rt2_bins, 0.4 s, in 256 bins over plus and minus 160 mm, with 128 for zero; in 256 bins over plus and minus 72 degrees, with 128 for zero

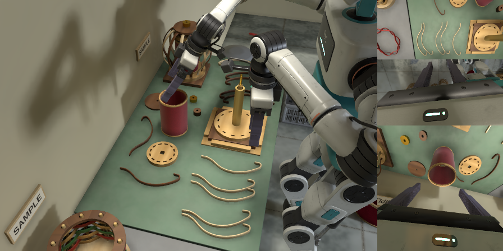R 615 14 198, 50 0 -87, 0 100 0, 128. L 338 300 278, 0 0 -100, 0 -100 0, 50. Base. Camera 412 1019 958, 10 -73 -68, -99 -13 -1

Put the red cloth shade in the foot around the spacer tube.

0 128 128 121 128 128 128 0 128 128 128 128 128 128 156 128 128 128
